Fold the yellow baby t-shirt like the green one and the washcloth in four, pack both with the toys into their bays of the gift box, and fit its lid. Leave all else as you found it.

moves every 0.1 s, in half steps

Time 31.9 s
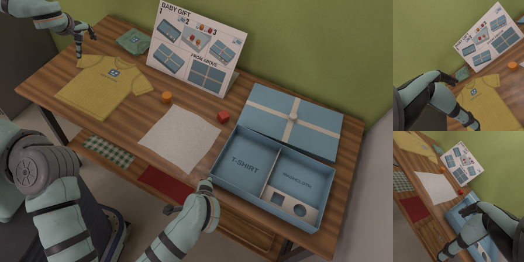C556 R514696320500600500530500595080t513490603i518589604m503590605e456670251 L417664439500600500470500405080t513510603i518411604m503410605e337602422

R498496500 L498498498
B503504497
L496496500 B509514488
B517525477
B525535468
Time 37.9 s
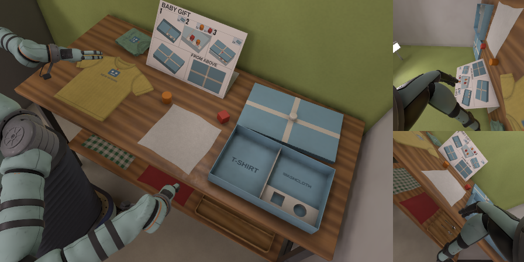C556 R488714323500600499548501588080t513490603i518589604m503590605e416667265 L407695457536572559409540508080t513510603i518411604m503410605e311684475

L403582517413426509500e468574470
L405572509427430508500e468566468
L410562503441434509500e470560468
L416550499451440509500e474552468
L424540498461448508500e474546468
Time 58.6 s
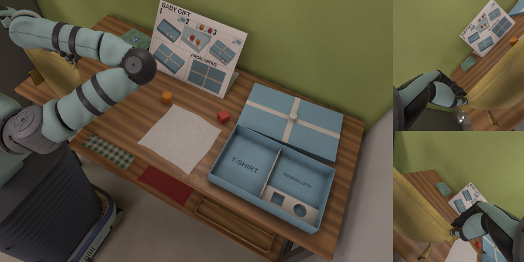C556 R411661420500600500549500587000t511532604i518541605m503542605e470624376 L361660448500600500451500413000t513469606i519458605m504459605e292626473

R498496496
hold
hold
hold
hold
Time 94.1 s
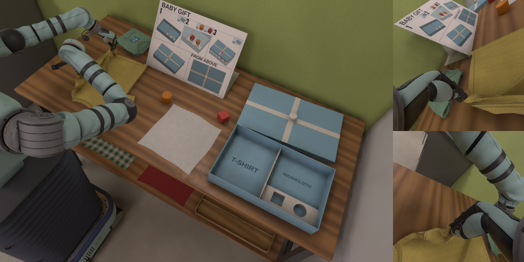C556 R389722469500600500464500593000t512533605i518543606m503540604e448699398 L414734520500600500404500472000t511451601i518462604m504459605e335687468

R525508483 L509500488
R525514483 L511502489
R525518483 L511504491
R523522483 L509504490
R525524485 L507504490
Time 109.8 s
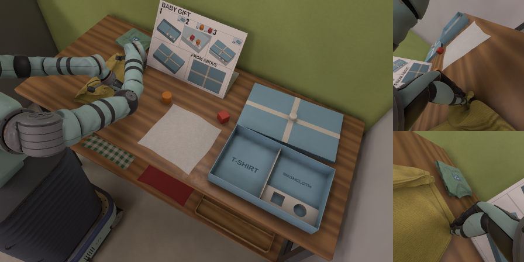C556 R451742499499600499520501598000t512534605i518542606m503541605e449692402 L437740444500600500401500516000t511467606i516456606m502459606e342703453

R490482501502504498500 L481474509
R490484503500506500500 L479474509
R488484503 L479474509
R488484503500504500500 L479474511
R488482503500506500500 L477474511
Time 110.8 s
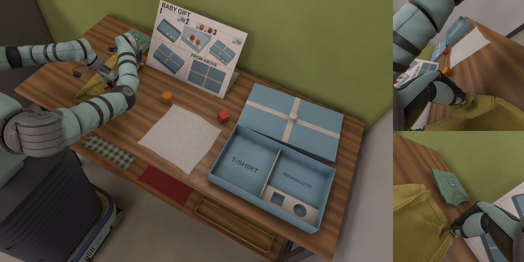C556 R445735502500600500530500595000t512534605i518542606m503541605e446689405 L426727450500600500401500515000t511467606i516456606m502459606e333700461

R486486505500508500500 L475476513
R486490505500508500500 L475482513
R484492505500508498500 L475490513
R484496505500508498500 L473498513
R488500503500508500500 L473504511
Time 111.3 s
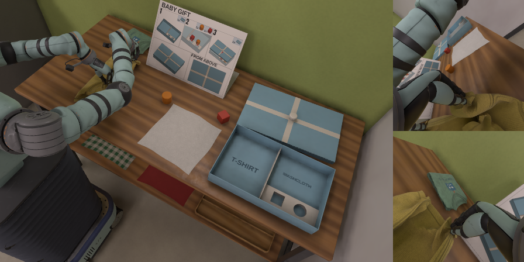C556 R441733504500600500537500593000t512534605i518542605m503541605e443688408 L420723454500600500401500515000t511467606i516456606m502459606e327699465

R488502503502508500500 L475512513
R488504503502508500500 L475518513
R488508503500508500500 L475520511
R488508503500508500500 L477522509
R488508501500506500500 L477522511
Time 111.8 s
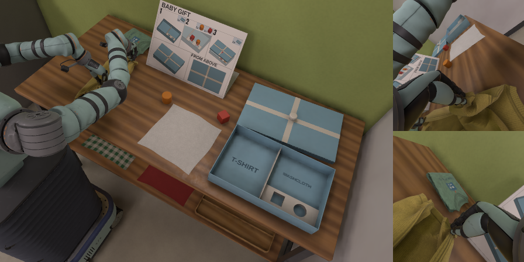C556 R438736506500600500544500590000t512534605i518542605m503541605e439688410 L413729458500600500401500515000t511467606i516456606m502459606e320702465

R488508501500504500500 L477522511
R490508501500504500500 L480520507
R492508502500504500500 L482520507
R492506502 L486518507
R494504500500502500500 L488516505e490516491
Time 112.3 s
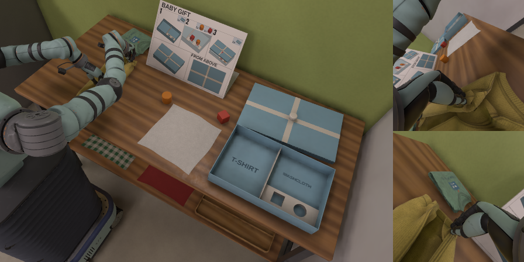C556 R436739507500600500547500588000t512534605i518542605m503541605e435688412 L408735461499600500401499515000t511467606i516456606m502459606e314705464

R496504498 L490514503
R496504498500502498500 L492512502
R496502498 L494508502
R496502498 L494504500
L496502500
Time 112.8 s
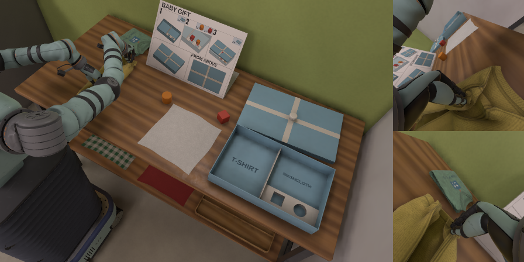C556 R435741508500600500548500587000t512534605i518542605m503541605e433688413 L406739462500600500401500515000t511467606i516456606m502459606e312707462

hold
L500498498
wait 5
R500496496 L500498496
hold
L500498498
hold
hold
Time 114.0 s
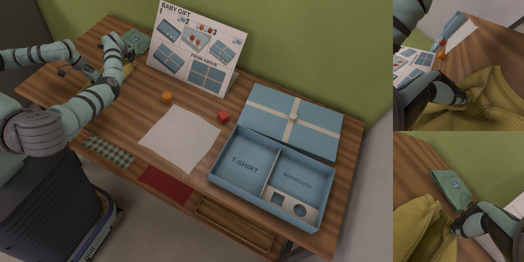C556 R435741508500600500548500587000t512534605i518542605m503541605e433688413 L406739462499600500401499515000t511467606i516456606m502459606e312708462

R502498494 L504498496
L508498494
R502498494 L510500493500502498500
R504496494502500502500 L511500491
R504496496 L510500493
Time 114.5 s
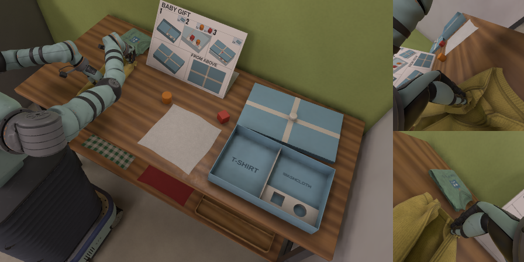C556 R436741507500600500549500587000t512534605i518542605m503541605e434689412 L408740461500600500401500516000t511467606i516456606m502459606e313708462

R502498496 L508498494
L504498494
hold
hold
R498492496t503522491m501494497 L498496500
R498490496498498498500t503514494i499493496m500499498 L496496500t503483493i501509496m501503497
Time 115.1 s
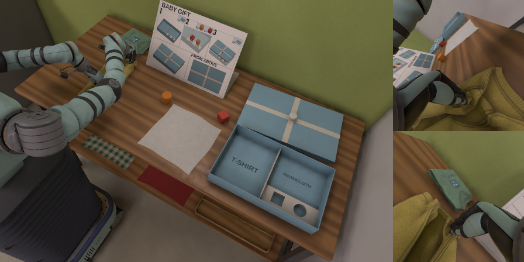C556 R436741507500600500548500587000t512534605i518542605m504541605e434689412 L409740460500600500401500516000t511467606i516456606m502459606e314708461

R500486496t502499498i500505500m500508500 L494492502t502499498i502497499m501492499
R500482496t501489500i500514501m499512500 L492488502t502510499i502488500m500485501
R498482496t501486500i500514500m500514500 L494486502t501511499i501487500m501485500
R498482496t501487500i500511499 L494482502t501512499i500487499
R500480496t500494500i500504499m500505500 L494482500t500506499i500495499m501496499
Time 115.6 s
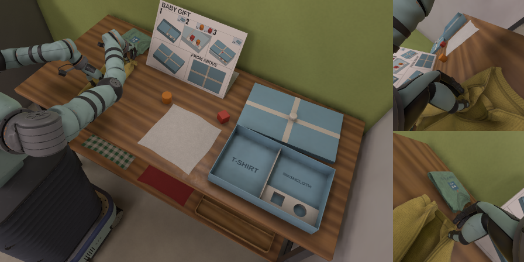C556 R436738507500600500548500588019t513524604i518556605m504555605e435688412 L407737461500600500401500516019t513476605i518444606m503444605e313707463

R500480496 L496482498500498500500t500502500i500499500m500499500
R500482494500498500500 L496482498
R500482492500496500500 L496482498
R501482490500496500500 L496482498500498500500
R501482488500496500500 L496484498
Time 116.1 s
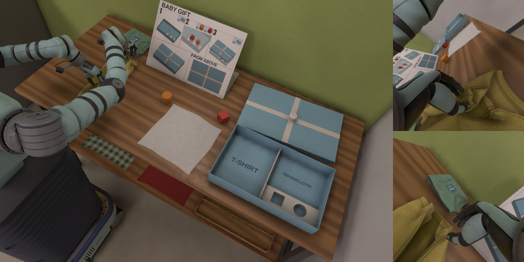C556 R437733506501600500546500589023t513521605i518557605m503557605e438688411 L406733461500600500401500514023t513479605i518443606m503443605e312705464

R501482488500494500500 L496484496500498500500
R501484490500494500500 L496484496500496500500
R502488492 L498486496
R500490494500498500500 L498490496
R498494494
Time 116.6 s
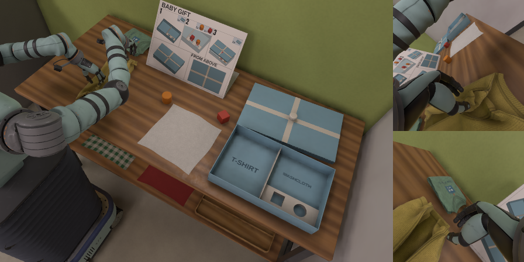C556 R437730504501600500542500591023t513522605i518557605m503557605e441688409 L406730461500600500401500512023t513479605i518443606m503443605e312704465

L500496498
hold
hold
R503496488500498502500e510496495 L492498498500498500500
R505494478502496502500 L486496497500494500500
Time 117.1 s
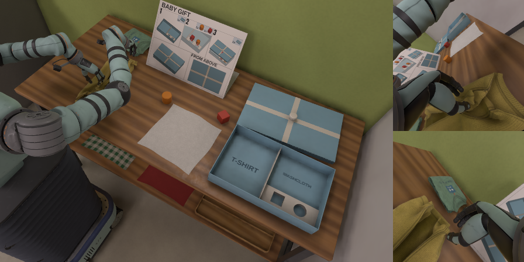C556 R437730503500600500541500591023t513522605i518557605m503557605e442688408 L405730461500600500401501511023t513479605i518443606m503443605e311704465

R506494466502496500500 L482496497500490500500
R506494456500494500500 L478498499500488500500
R507494448500492502500 L472498498498486502500
R507494442500492504500 L468496498498484502500
R505494438500490504500 L466496498498482500500
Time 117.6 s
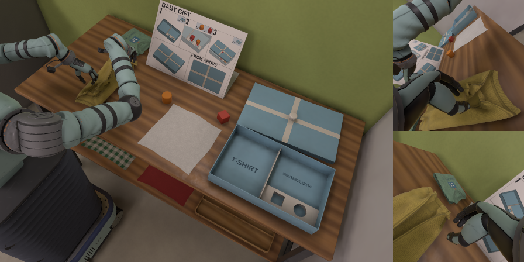C556 R439729490499600501535499594022t513522605i518557605m503557605e453694398 L398730460500600499400500497023t513479605i518443606m503443605e305704465

R502494434500488502500 L464498496498482500500
R500494434500488502500 L468498496498482500500
R496496436500490504500 L470496494498482500500e478510491
R490498437500490504500 L474496493498484502500
R485498439500488504500 L478498493498484502500
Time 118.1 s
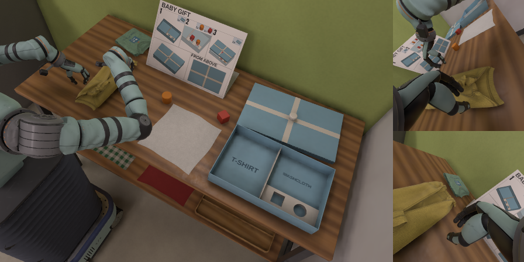C556 R438729472497600502525499597022t513522605i518557605m503557605e462699382 L389729459500600497402500480023t513479605i518443606m503443605e297706463

R481498443498488504500 L482498491498484500500
R477496445498488504500 L487498487496486498500
R473496444500488504500 L489498487496486500500
R467500446500488504500 L491498485498486500500
R461502446500488504500 L495500486498488500500
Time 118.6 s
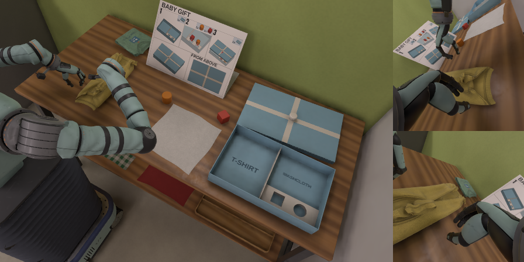C556 R430729457493600502514499599022t513522605i518557605m503557605e467701371 L386730456502600494406500466023t513479605i518443606m503443605e294708461

R459502448500488506500 L495504486496488500500
R455502449500488506500 L495506484496488498500
R453506451500488504500 L497506484496488498500
R454508457498488502500 L497506486498488498500
R456508463498490502500 L499508486498490500500
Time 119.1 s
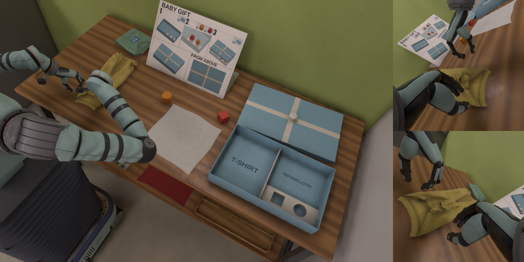C556 R418731444490600501502500600022t513522605i518557605m503557605e467705363 L386732452504600491410500456023t513479605i518443606m503443605e293712458

R458514470500494502500 L501514486498490500500
R459518478500494502500 L501516486500490500500
R463522486 L501518486502492500500
R469522490500496500500 L503518488500494500500
R476518493 L502514492500496500500
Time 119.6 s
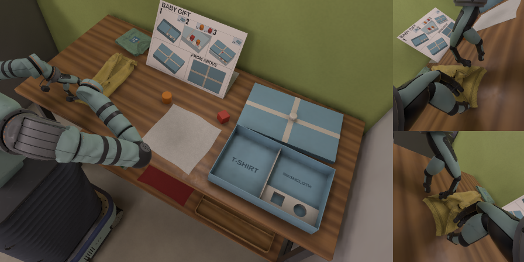C556 R408737439489599500498500600022t513522605i518557605m503557605e463710362 L387737449505599491414500449023t513479605i518443606m503443605e294716454

R482512495 L502510494500496500500
hold
hold
R498498500
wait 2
R498500500 L500500498
R498502500 L500502498
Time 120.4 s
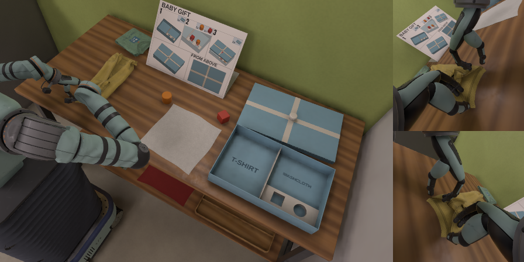C556 R407739439489599500498500600022t513522605i518557605m503557605e461712362 L387739449505599491415500448023t513479605i518443606m503443605e295717453

R498504500500502498500 L500504500502498500500
R496506502 L500508500
R494508502 L500508498
R496508502500502498500 L502508498502498500500
R498508502500504498500 L502508500
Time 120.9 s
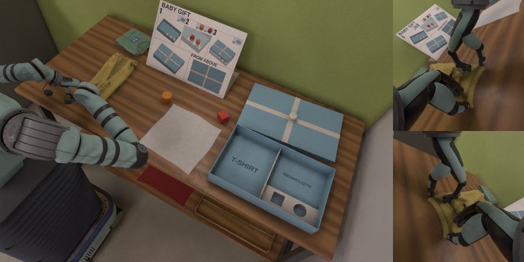C556 R406741440490600500499500600022t513522605i518557605m503557605e459714362 L388742449505600492415500447023t513479605i518443606m503443605e295718452

R496508500 L500508500
R496506500 L500506500500498500500
R496504500500502498500 L500502500
hold
hold
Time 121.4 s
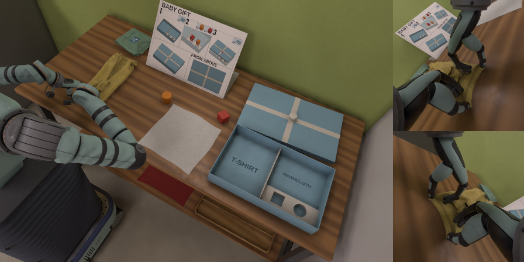C556 R406743440491600500501500600022t513522605i518557605m503556605e458715363 L388743449505600493416500446022t513479605i518443606m503444605e295719451

hold
R500500500m500500501 L500500500
hold
Rm500501501 L498500498
R498500498 Lm500498501
R498502498
hold
Lm500498501
Rm500502501 L500502500
hold
L498500498
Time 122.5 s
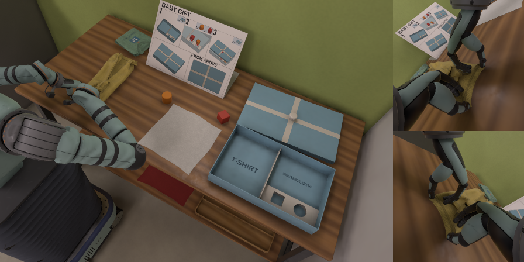C556 R406743440492600501501499600022t513521605i518557605m503556605e458715363 L388743449505600493416500446022t513479605i518443606m504444604e295719451

Lm500497502
Lm500497502
Ri499500501m500502502
Lm500497502
Rt500503500i500498500m500499501 Lt500497500i500504500m500501501
R500500500t500505500i500493500m500495500 Lt500494500i500506500m500504501
Rt500505500m500495500 Li500506500m500505500
Rt500505500i500494500m500495500 Lt500495500i500507500m500505500
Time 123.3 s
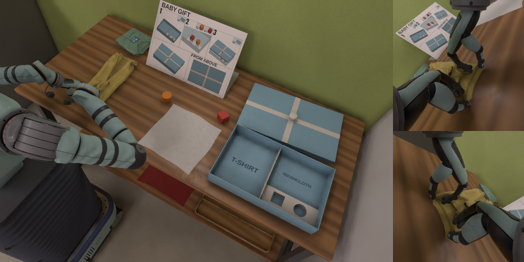C556 R406743441492600501501499600016t513525605i517553606m503554605e458715363 L388743449505600493416501446016t513475605i518447606m504446605e295719451

Rt500505500i500493499m500495500 Lt500495500i500506500m500505500
R498502496t500505500i500493499m500495500 Lt500495499i500507499m500505500
Rt500505500i500494500m500495500 Lt500495499i500507499m500505500
Rt500505500i500495500m500496501 Lt500495500i500506499m500505500
Rt500505500i500494499m500496501 Li500505499m500505500
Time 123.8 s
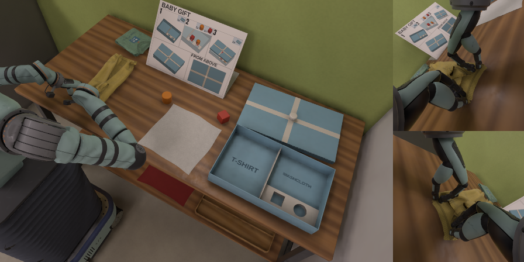C556 R405743440491600501501499600001t513532605i518544606m503546605e458715363 L388743449505600493416500446001t513469604i518457605m504453605e295719451

Rt500506500i500494498m500495500 Lt499496500i500504499
Rt500506499m500501500 Lt499494500m500499500
Rt500507499 Lt499493499
Rt500507498m500498499 Lt500492499
Rt502513495i499492497m500495499 L498502500t500492497i499503499m500501500
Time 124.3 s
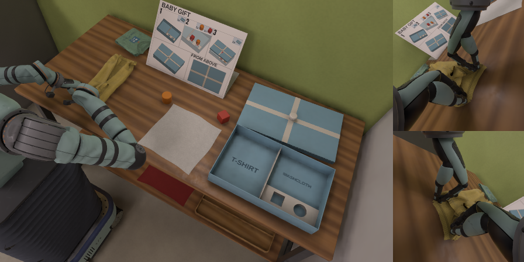C556 R405743440491600501501500600000t512535605i518541605m503545605e458715363 L388743449505600493416500446000t513466606i519458605m504454605e295719451

R500502500t503520491i498488494m500493497 Lt501486495i498508497m500504499
Rt503520490i498488494m501492497 Lt502480491i498513494m500506498
R500502498t503521491i497488494 Lt502479491i498514494m500506498
Ri497490495
L500502498
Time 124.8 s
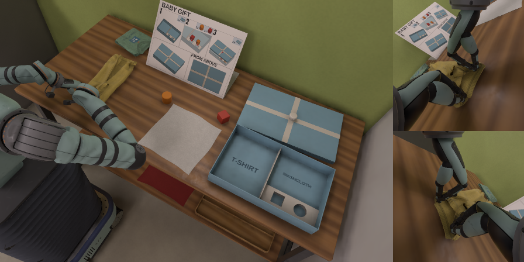C556 R405743440491600501501500600000t512536605i518539605m504544605e458715363 L388744449505600493416500446000t510461604i518461604m503457604e295719451

Rm500492497 Lm500504498
Lm500505498
Li498511495
Lt505482492
L498500500
R502496498 L498496502
R502490500498500500500 L500488504
R504480504 L502478506
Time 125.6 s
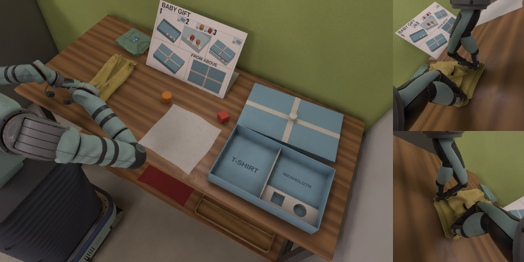C556 R406743441491600500501500600000t511536605i516540605m503543605e458715363 L388743450505600493416500446000t510460604i517462604m503457605e295719451

R506470506 L502470508
R506466506 L504466508
R506468508 L503468510
R505470512 L505468512500498500500
R507470514 L505470514
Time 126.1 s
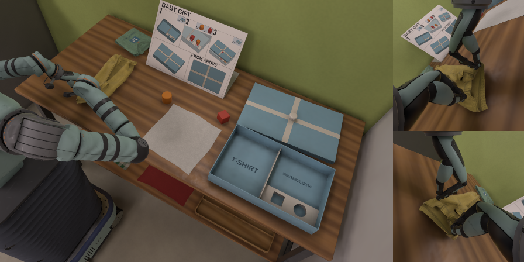C556 R408735443491600500501500600000t511536605i516540605m503543605e460711368 L389735453505600493416500445000t510460604i517462604m503457605e298716455

R507470514 L505470514t504493497i500502499m501502499
R507472516 L507472516
R507472518 L509472519t504494498i500502499
R507474518 L507474518t502497499i500502500m500501500
R507478514 L505480514t502499499i501500500
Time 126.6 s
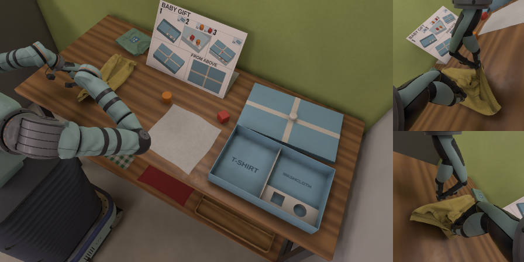C556 R410728449491600500501501600000t511536605i516540605m503543605e462707373 L392728458505600493417500445000t510461604i518460605m503456605e301711459

R503484510 L503486510t502500499m500500501
L502490504t501501500i500499501
R500496500 Lt501499500
Lt501499499m500500499
Lt501498499i501500500m500501499
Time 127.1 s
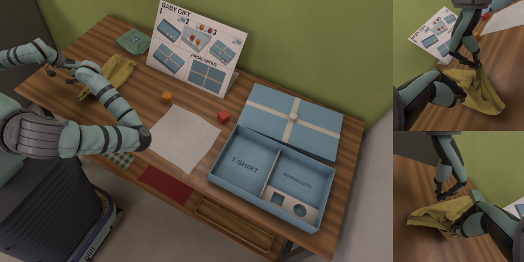C556 R411726450491600500501500600000t511536605i516540605m503543605e462705375 L392726460505600493417500445000t510462603i519459605m503456606e302710460

hold
Li500501500
R498498500
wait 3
R496502494 L498498496t501501500i500499501m500499500
R495508490 L496498492502502500500t501509501i501491502m500493500
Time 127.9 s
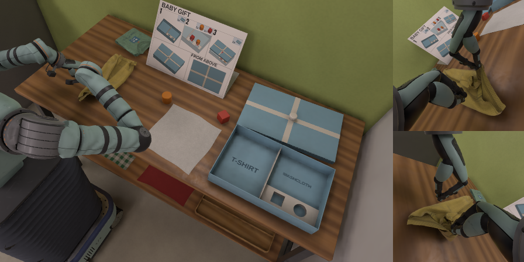C556 R410727450491600500501500600000t511536605i516540605m503543605e462706374 L392726459505600493416500445000t510463603i519459605m503455605e302710460

R493514486 L493500488502502502500t500518501i501483502m500488501
R491518481 L491504487502500502500t501520501i501480501m500485500
R489520479 L491508485502500502500
R489522481 L491510483t501507500i499489499
R491522483 L491510483502500500500i499496499
